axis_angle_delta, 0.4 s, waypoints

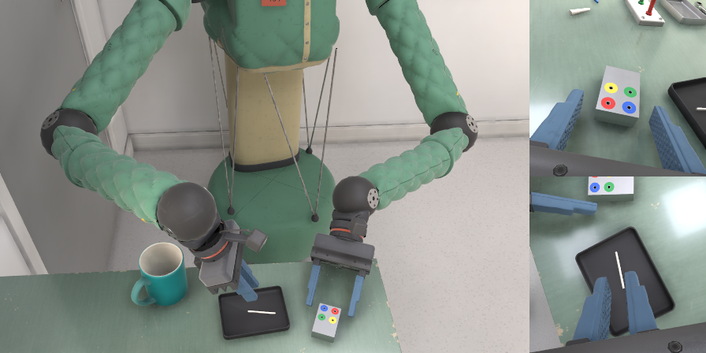R 918 -277 78, 14 42 -90, 95 -31 1, 16. L 947 -135 22, 77 -46 -45, -51 -86 0, 66. Camera 1428 -374 839, -70 17 -69, 23 97 0

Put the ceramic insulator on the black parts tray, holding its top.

right position: -0.1 -0.2 5.3; rotation: -0.28 0.92 0.27 0.1
left position: -3.9 2.4 3.9
